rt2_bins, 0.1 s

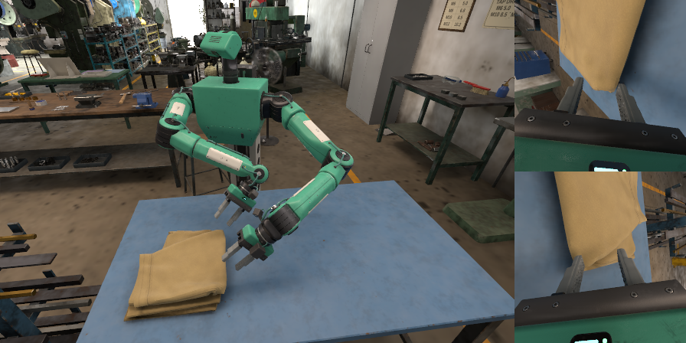R 598 131 922, 57 -51 -65, 24 -64 73, 49. L 764 218 915, 37 -68 -63, -19 61 -77, 49. Base. Camera 1239 418 1564, -82 -20 -54, -23 97 -1

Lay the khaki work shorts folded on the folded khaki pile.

0 131 124 136 136 134 125 122 124 132 134 132 132 122 122 128 128 128
